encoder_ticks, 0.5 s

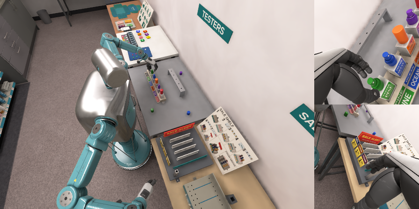R joints 123 116 -112 108 114 -81 -67, 280 -484 188, 0 0 -100, 51 86 0, 96, tips 15 -12 123, 24 105 124, 4 106 125. L joints 77 124 -104 114 109 -25 -32, 247 555 120, 0 0 -100, -100 7 0, 38, tips 15 -20 124, 24 -73 126, 6 -73 125. Torso joints 338. Base. Camera 355 -535 1114, -4 56 -83, 100 4 -2
3452,3364,769,3274,3339,1130,1288,96,15,-12,123,24,105,124,4,106,125,2925,3464,869,3350,3291,1768,1689,38,15,-20,124,24,-73,126,6,-73,125,338,0,0,2048

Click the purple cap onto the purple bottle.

3452,3363,768,3274,3340,1130,1288,96,15,-12,123,23,106,124,4,106,125,2950,3486,908,3349,3330,1692,1633,38,15,-20,125,24,-73,126,6,-73,125,339,0,0,2048
